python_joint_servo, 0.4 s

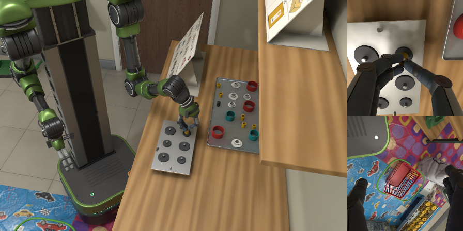R joints 1 -46 126 0 -100 -1, 172 -221 686, 34 0 -94, 94 0 34, 126, tips 0 -75 146, 12 74 147, -12 74 147. L joints 3 3 127 -22 -94 -154, 474 283 899, 1 1 -100, 79 61 2, 0, tips 0 6 144, 12 -11 147, -12 -9 147. Torso joints 560. Base. Camera 1244 -375 2012, -56 42 -72, 57 82 3
right.servo_j([0.017, -0.801, 2.198, -0.005, -1.750, -0.018])
right.gripper.move(0.126)
right.move_thumb(0.000, -0.075, 0.146)
right.move_index(0.012, 0.074, 0.147)
right.move_middle(-0.012, 0.074, 0.147)
left.servo_j([0.045, 0.045, 2.217, -0.388, -1.644, -2.682])
left.gripper.move(0.000)
left.move_thumb(0.000, 0.006, 0.144)
left.move_index(0.012, -0.011, 0.147)
left.move_middle(-0.012, -0.009, 0.147)
torso.move(0.560)
base.move(0.000, 0.000, 0.000)

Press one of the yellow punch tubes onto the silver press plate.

right.servo_j([0.026, -0.807, 2.205, -0.007, -1.749, -0.027])
left.servo_j([0.040, 0.080, 2.255, -0.394, -1.724, -2.709])
left.gripper.move(0.012)
left.move_thumb(0.000, 0.017, 0.146)
left.move_index(0.012, -0.016, 0.146)
left.move_middle(-0.012, -0.016, 0.146)
torso.move(0.559)
